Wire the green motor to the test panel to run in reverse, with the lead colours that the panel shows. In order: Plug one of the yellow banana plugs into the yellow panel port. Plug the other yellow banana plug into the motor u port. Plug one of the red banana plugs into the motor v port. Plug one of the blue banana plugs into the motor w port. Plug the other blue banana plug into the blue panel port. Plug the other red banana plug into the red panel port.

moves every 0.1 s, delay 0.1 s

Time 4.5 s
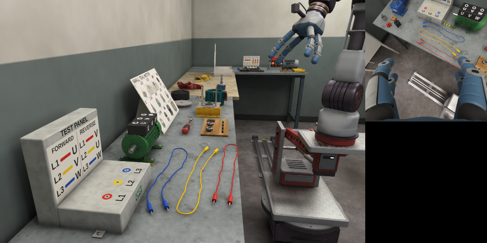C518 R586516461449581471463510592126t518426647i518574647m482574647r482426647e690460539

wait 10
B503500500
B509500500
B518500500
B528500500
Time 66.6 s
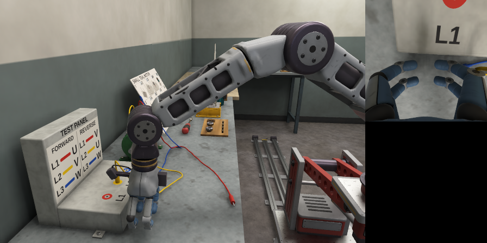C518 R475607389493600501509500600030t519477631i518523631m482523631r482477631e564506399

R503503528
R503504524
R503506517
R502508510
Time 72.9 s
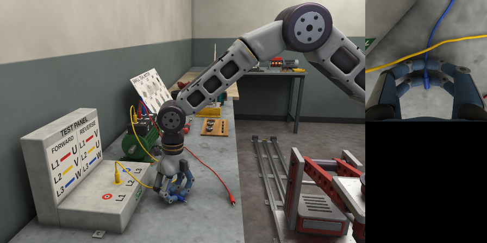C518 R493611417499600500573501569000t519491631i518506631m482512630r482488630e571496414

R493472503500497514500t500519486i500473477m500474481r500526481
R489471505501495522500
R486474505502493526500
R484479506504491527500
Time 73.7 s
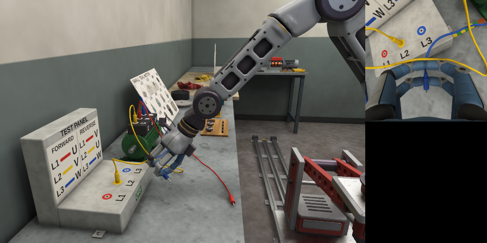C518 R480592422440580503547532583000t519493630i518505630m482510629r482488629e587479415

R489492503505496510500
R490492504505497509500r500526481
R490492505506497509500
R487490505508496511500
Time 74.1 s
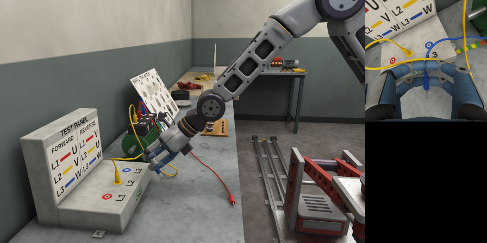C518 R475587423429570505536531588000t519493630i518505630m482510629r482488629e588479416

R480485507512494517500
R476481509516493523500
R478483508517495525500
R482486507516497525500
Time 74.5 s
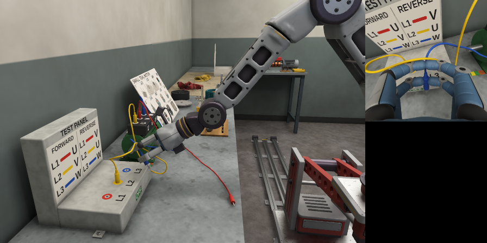C518 R466580427412547510522520596000t519494630i518505630m482510629r482488629e586481416

R483488506515499525500
R483492506514500524500
R482500506512501521500
R482507506509501516500
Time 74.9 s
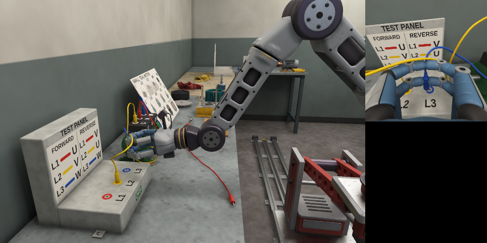C518 R458575430402512515516505599000t519494630i518505630m482510629r482488629e576489416

R487512504505501509500
R493511502
hold
R499502500
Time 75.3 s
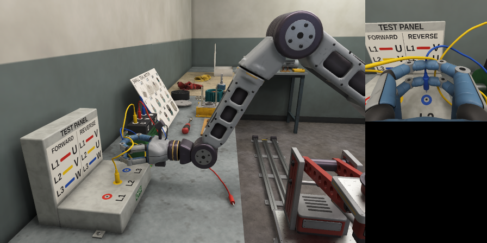C518 R453578431401500517517500599000t519494630i518505630m482510629r482488629e568500417

hold
hold
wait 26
R501504500500500501500
R502508500500500502500
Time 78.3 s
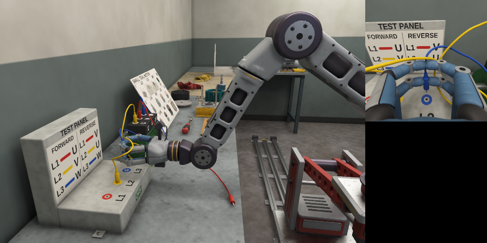C518 R453579431401500517517500599000t519494630i518505630m482510629r482488629e567500417

R502510499500500502500
R502509499
R501509500500500501500
R500508500
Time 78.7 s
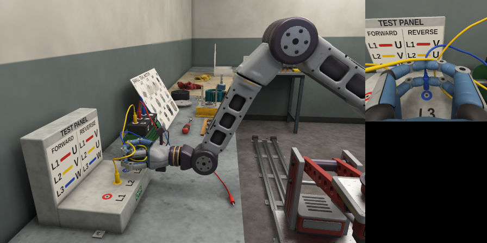C518 R454582431401498517517500599000t519494630i518505630m482510629r482488629e565503417

R500508500
R500508500
R500509500
R500510500
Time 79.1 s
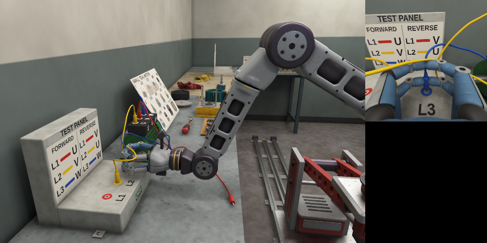C518 R454585431401497517517501599000t519494630i518505630m482510629r482488629e563506417

R500511500
R500513500
hold
hold
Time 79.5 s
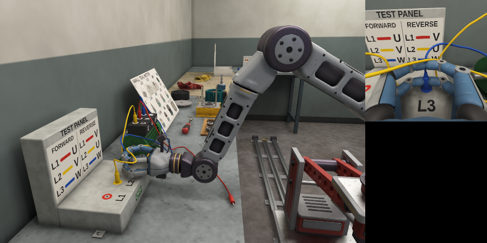C518 R454587431401497517517501599000t519494630i518505630m482510629r482488629e562508417

hold
R500504500i500474478r500526482
R500500500t500510492i500481486m500482488r500519488
R500499500t500498498i500499496m500496497r500505497
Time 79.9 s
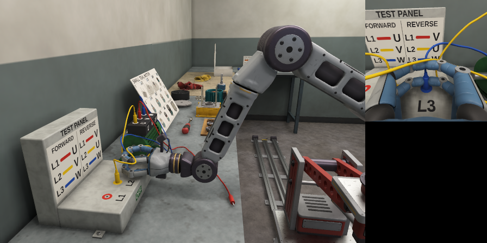C518 R454587431401497517517501599000t519494630i518505630m482510629r482488629e562508417

Rt500489500i500512500m500507501r500494501
Rt500488501i500514501m500509502r500493502
Rt500489502i500514502m500509502r500492502
Rt500496501i500506501m500505501r500496501
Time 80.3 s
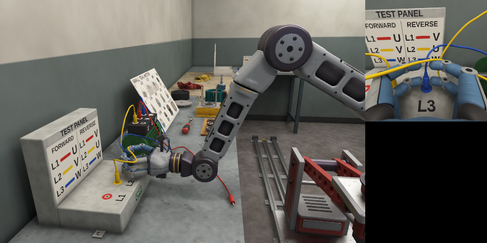C518 R454587431401497517517501599017t519483630i518515630m482517630r482483630e563507417

Rm500501500r500499500
Rt500502500i500499500
hold
R502500499t500498500i500502500m500502500r500497500
R506500499500500499500t500496500i500504500m500504500r500496500
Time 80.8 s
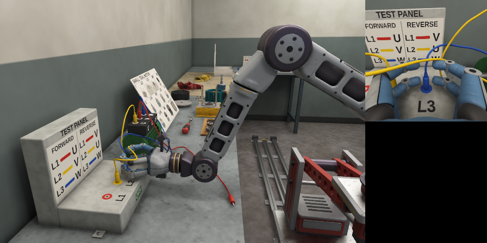C518 R454587431401497517517501599021t519482631i518519631m482519631r482481631e563507417

R515499498500500497500
R528498496500500494500
R539495493496499491500
R546490492490499486500
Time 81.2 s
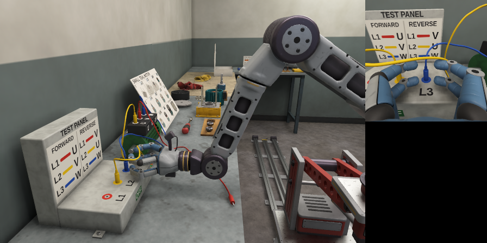C518 R463587430401504517517500599029t519478631i518523631m482523631r482477631e566502417

R545486493484500482500
R538484495480502480500
R533484496476505480500
R534482495474507481500
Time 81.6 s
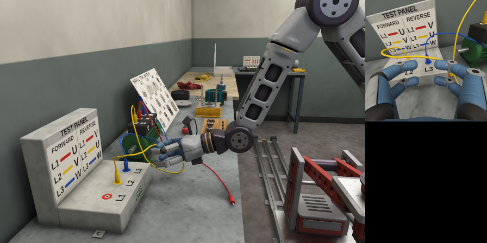C518 R481582427406532513520521596029t519477631i518523631m482523631r482477631e584483416

R538484494473509483500
R543488493473512484500
R546495491474514484500
R547502490475515483500
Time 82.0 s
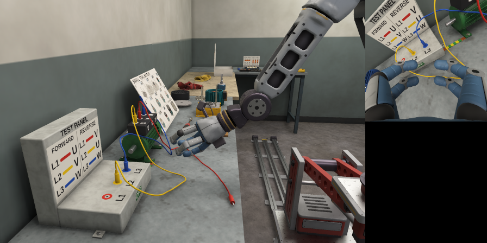C518 R499577423418557508542549576029t519477631i518523631m482523631r482477631e605468415

R545509491478516482500
R541515492481516480500
R532517492484514480500
R522516495489511482500
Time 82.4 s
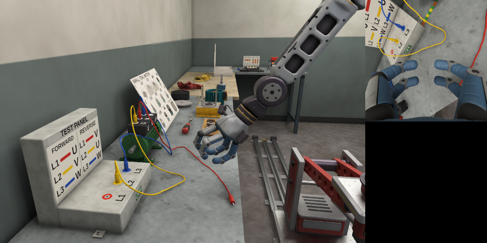C518 R518582419438578504570554546029t519477631i518523631m482523631r482477631e619463414

R516514497493510484500
R514514498494509484500
R516520497494510481500
R518526496494512477500
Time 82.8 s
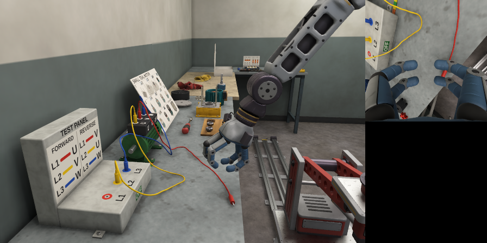C518 R526589417459591501587539528029t519477631i518523631m482523631r482477631e617463414

R516531496496510477500
R512532497497507481500
R507526498499504488500
R503518499500502494500
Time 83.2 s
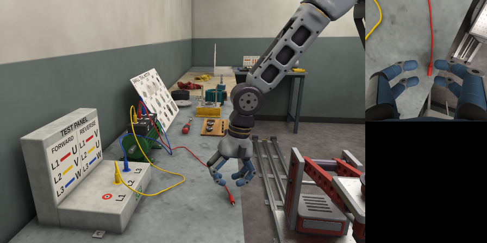C518 R533602416488599499598512514029t519477631i518523631m482523631r482477631e605468414

R501509500500500497500
hold
hold
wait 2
R499507500500500497500t500506500i500497500m500496500r500504500
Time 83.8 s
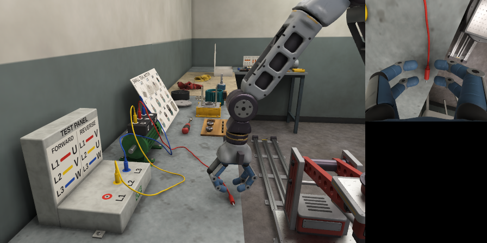C518 R534605416492600499599509514029t519477631i518523631m482523631r482477631e600471414

R499514501501500494500t500507500i500495500m500495500r500505500
R499516501501500494500i500495500m500495500r500505500
R500514501501500496500i500495500m500495500r500506500
R501511500t500502500i500495500m500495500r500505500
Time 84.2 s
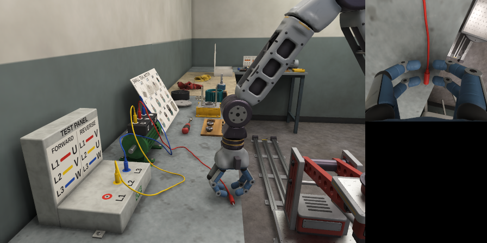C518 R533609416498600500599502514019t519484631i518519631m482519631r482481631e595474414

R500507500i500495500m500495500r500506500
Rt500503500i500495500m500495500r500506500
R500501500t500503500i500495500m500495500r500506500
R500501500t500504500i500495500m500500499r500500499
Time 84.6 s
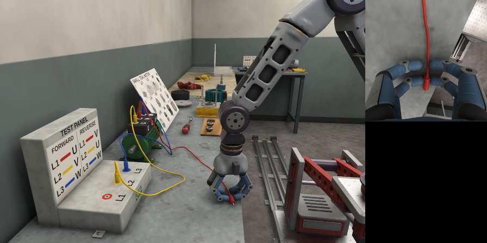C518 R533613416500600500599500514011t519486631i518513631m482514631r482487631e592476414

Rt500504499i500495499m500500499
Rt500504499i500494499
Rt500504500i500495500
Rt500504500i500495500
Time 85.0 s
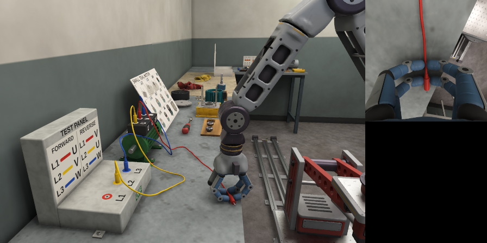C518 R533613416500600500599500514002t519491631i518508631m482514631r482487631e592476414

Rt500504500i500495500
Rt500500499i500498499
Rt500508494i500487491m500488493r500512493
Rt500515489i500477483m500478486r500522486
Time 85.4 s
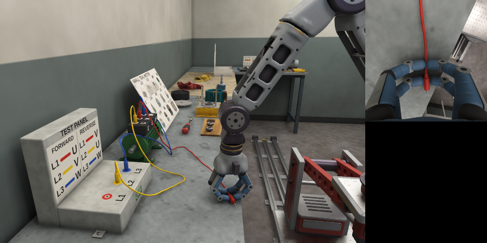C518 R533613416499600500599500514000t519491631i518507632m482514630r482487630e592476414

Rt500519485i500473476m500473480r500527480
Ri500473478m500475482r500526481
hold
Rt500517487
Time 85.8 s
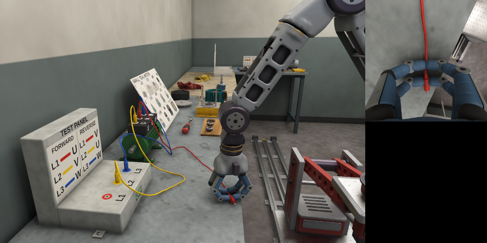C518 R533613416500600500599500514000t519494630i518505630m482511629r482489629e592476414

hold
hold
hold
R499498499
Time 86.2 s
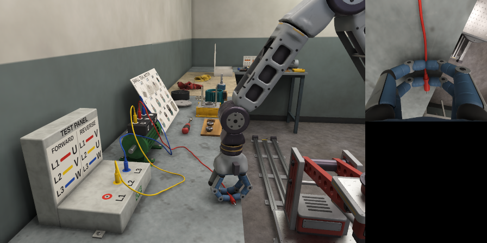C518 R533613416499600500599500514000t519494630i518505630m482511629r482489629e592476414

R498494499500500501500
R496486499500500503500
R493478499500499506500
R489466498500496513500
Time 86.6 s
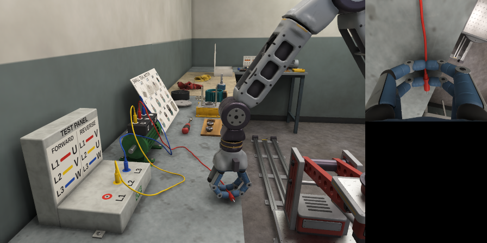C518 R532609416496600500599504514000t519493630i518505630m482511629r482489629e594475414

R486457497500493519500
R484455497501490523500
R482459496503488526500
R479462494506486527500
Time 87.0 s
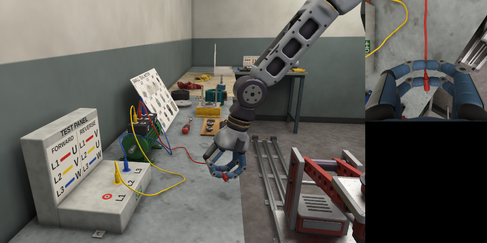C518 R525591415468595500592531526000t519493630i518505630m482511629r482489629e609466413

R477465494508485525500
R480476495507489518500
R485486496504493512500
R488492496503495508500
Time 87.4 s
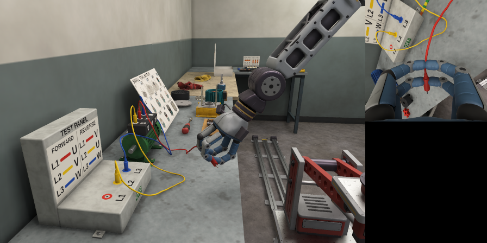C518 R515578412439579500570554546000t519493630i518505630m482511629r482489629e620462412

R488492497504495507500
R488492497505495507500
R488492497505496507500
R485491495506495507500
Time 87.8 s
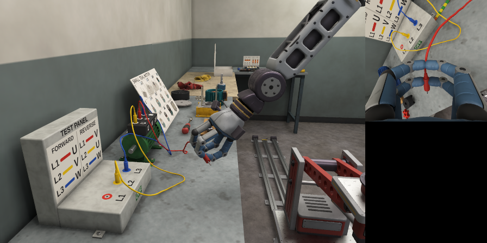C518 R510574411432573500562557554000t519493630i518505630m482511629r482489629e620462412

R470487491510491511500
R456485487516487516500
R448487485520486518500
R447490484521487517500
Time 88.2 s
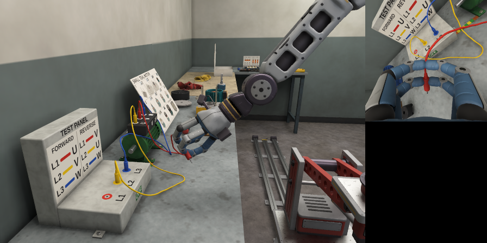C518 R495568407420560501542555572000t519493630i518505630m482511629r482489629e614464410

R447494484523490518500
R449497483524492519500
R452501484524495520500
R454503485524497522500
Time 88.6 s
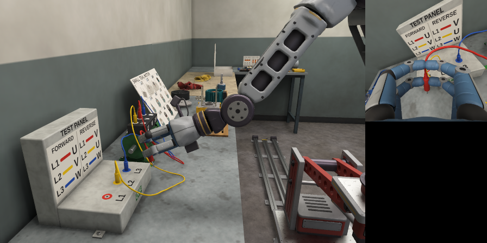C518 R472565401407536506519534592000t519493630i518505630m482511629r482489629e597473406

R456510485524500522500
R459517487521503520500
R466526493516503514500
R475530498510503509500
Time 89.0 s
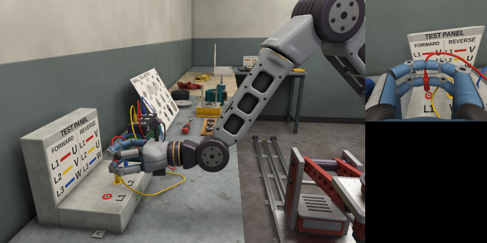C518 R453569396401506514515506599000t519493630i518505630m482511629r482489629e576491398

R485525502505502504500
R492517502
R497507502
hold
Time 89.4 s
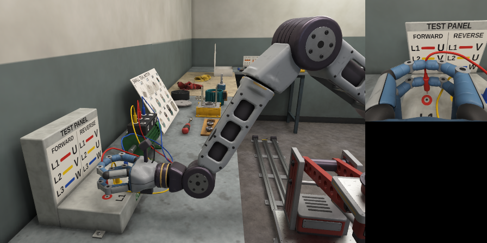C518 R447578397401500517517500599000t519493630i518505630m482511629r482489629e566504396

Rt499518486
hold
hold
Rm500475483
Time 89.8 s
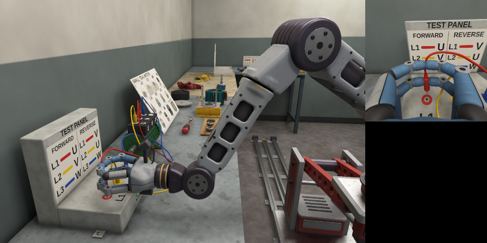C518 R447579397401500517517500599000t518495630i518504629m482511629r482489629e566504396

Rt501516487r500526482
hold
R500501500m500475482
R500504500499500500500i500474478m500474482r500526481
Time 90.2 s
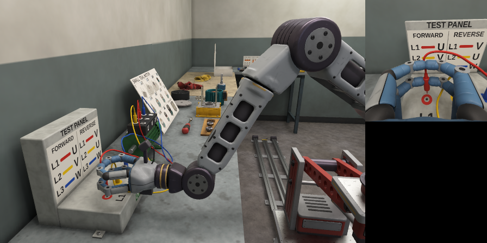C518 R447579397401500517517500599000t518494631i518505630m482511629r482489629e566505396

R500507500t500518485
R501509500499500501500
R501509500499500501500
R500508500i500473478
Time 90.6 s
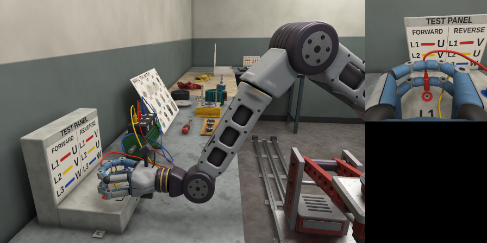C518 R448582397401499517517502599000t518494631i518505630m482511629r482489629e565506396

R500507500
R500508500
R500508500
R500509500
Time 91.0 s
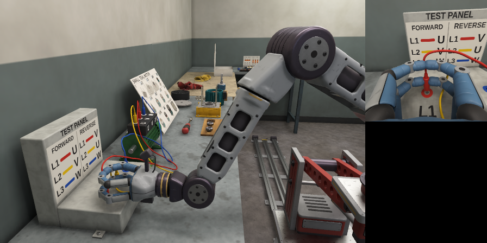C518 R448585397401499517517502599000t518494631i518505630m482511629r482489629e563509395

R500510500
R500511500
R500513500
hold
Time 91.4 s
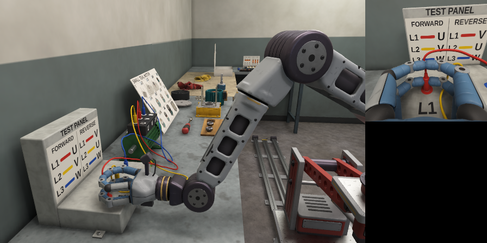C518 R448587397401499517517502599000t518494631i518505630m482511629r482489629e562510395

hold
R500504500t501517486i500474478m500475483r500526482
R500500500t501510490i500483486m500482489r500518488
R500500500t501497497i500501496m500497498r500503497
